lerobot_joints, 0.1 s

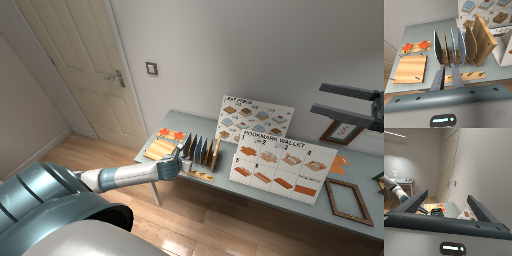R joints 47 16 -7 96 -83 83 -38, 659 -60 574, 11 99 -10, 99 -11 0, 128. L joints 1 46 -36 127 -4 -76 -114, 520 336 133, 69 17 -70, 24 -97 0, 20. Torso joints 904. Base. Camera 125 45 833, 60 39 -70, 54 -84 0
{"right_j1.pos": 46.9, "right_j2.pos": 16.2, "right_j3.pos": -6.7, "right_j4.pos": 96.5, "right_j5.pos": -82.8, "right_j6.pos": 82.5, "right_j7.pos": -37.7, "right_grip.pos": 100, "left_j1.pos": 1.3, "left_j2.pos": 46.2, "left_j3.pos": -35.6, "left_j4.pos": 127.2, "left_j5.pos": -4.2, "left_j6.pos": -75.5, "left_j7.pos": -113.5, "left_grip.pos": 15, "t1.pos": 903.9, "forward.pos": 0.0, "left.pos": 0.0, "turn_left.pos": 0.0}

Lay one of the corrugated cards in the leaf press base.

{"right_j1.pos": 46.9, "right_j2.pos": 16.2, "right_j3.pos": -6.6, "right_j4.pos": 96.5, "right_j5.pos": -82.8, "right_j6.pos": 82.5, "right_j7.pos": -37.7, "right_grip.pos": 100, "left_j1.pos": 3.0, "left_j2.pos": 45.3, "left_j3.pos": -36.3, "left_j4.pos": 121.9, "left_j5.pos": -3.8, "left_j6.pos": -71.3, "left_j7.pos": -114.1, "left_grip.pos": 9, "t1.pos": 903.9, "forward.pos": 0.0, "left.pos": 0.0, "turn_left.pos": 0.0}
